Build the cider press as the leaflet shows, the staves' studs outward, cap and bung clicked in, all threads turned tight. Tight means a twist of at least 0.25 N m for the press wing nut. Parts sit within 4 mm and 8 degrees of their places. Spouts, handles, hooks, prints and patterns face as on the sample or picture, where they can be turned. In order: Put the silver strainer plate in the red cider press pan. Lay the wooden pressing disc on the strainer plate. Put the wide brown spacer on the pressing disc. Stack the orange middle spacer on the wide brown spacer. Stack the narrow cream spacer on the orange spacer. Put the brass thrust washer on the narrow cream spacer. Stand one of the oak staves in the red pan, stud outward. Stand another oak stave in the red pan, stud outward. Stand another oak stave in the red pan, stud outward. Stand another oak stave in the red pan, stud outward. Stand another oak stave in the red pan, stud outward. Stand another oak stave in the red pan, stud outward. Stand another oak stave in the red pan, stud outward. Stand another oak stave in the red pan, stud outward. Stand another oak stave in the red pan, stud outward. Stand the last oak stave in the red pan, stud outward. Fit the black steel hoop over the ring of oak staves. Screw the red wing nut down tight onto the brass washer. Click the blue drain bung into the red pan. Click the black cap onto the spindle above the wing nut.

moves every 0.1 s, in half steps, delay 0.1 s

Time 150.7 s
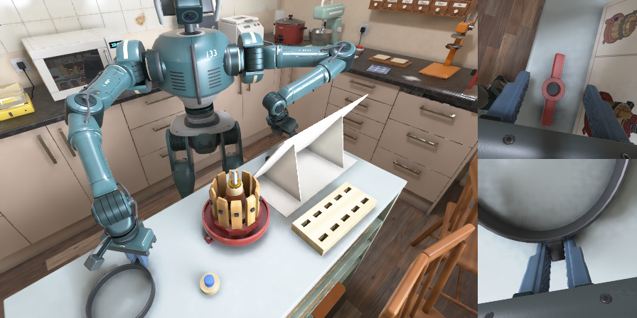C540 R430660330499600500402499518016e396581392 L547646455536586535570501428061e588573470

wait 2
R500496500
R500480500
R500460500
R500450498
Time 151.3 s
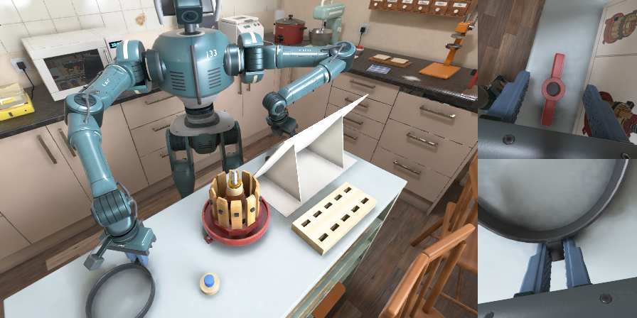C540 R430657330499600500402499518015e395579392 L547646454536586535570501428061e588573470

R500454498
R500472500
R500490500
hold
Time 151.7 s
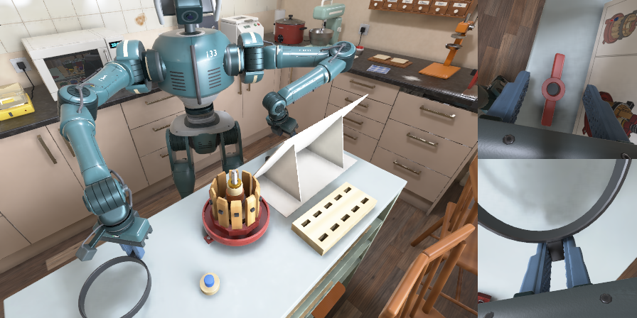C540 R430650330499600500402499518015e393576392 L547646455536586535570501428061e588573470

hold
R502480500498498500500
R506460502498490500500
R518442507498470500500
